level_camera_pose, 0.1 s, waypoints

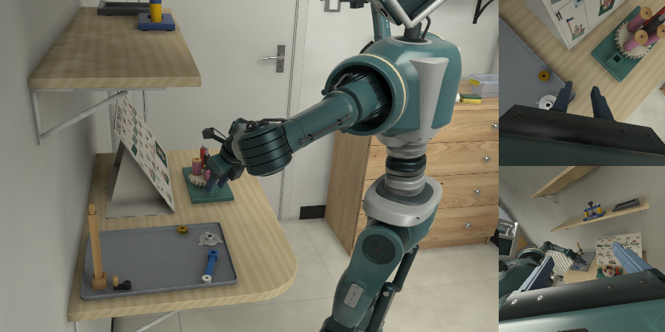R 286 157 1608, -76 7 -65, -64 12 76, 110. L -65 612 1160, -34 88 33, 69 0 73, 36. Base. Camera 729, 2 43 90, 100 -4 0
R572539652424507435436512576110 L484653540466588533569500573036 B500500500

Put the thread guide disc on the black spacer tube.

L484655532466588533570500572036 B499500500
